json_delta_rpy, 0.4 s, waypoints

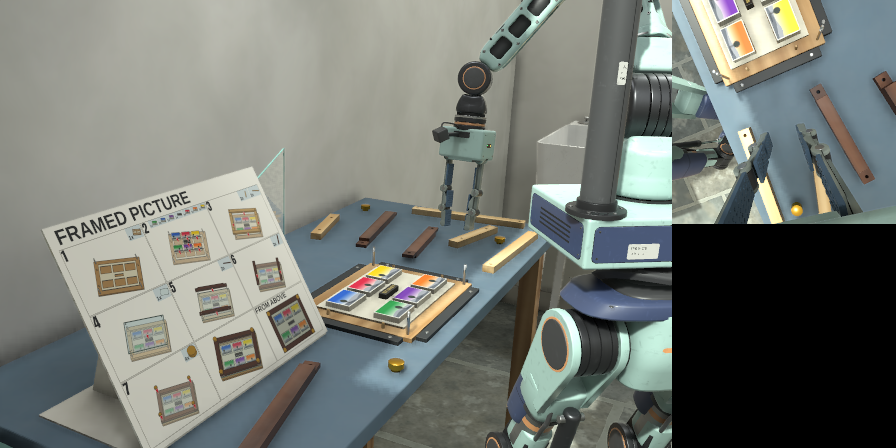R 305 228 94, -12 9 -99, 70 71 -2, 41. Base. Camera -1103 680 516, 95 -13 -29, -13 -99 2

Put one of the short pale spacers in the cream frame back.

{"arm": {"position": {"x": 121.6, "y": -72.5, "z": -14.4}, "rotation": {"roll": -4.2, "pitch": -5.5, "yaw": -5.5}}}
